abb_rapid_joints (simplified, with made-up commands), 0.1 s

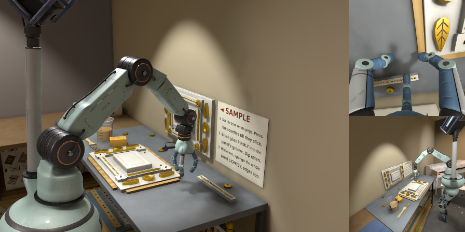R joints -14 44 88 -1 45 -34, 540 139 73, -1 0 -100, 66 75 -1, 58, tips 0 -37 147, 32 18 147, -32 18 147. Torso joints 316. Base. Camera -225 -1157 755, 46 84 -27, 88 -48 1
MoveAbsJ [-14.1,43.6,88.2,-1.3,44.6,-33.8], v10, fine, tool0;
g_MoveTo 57.6;
Set_thumb [0.0,-36.9,146.6];
Set_index [31.8,18.2,147.0];
Set_middle [-31.9,18.4,146.8];
Set_torso [316.4];
Set_base [0.0,0.0,0.0];

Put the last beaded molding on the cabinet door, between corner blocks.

MoveAbsJ [-9.7,46.7,81.5,-1.0,47.7,-43.9], v300, fine, tool0;
Set_thumb [0.0,-36.4,146.6];
Set_index [31.9,18.3,146.9];
Set_middle [-32.3,18.9,146.8];
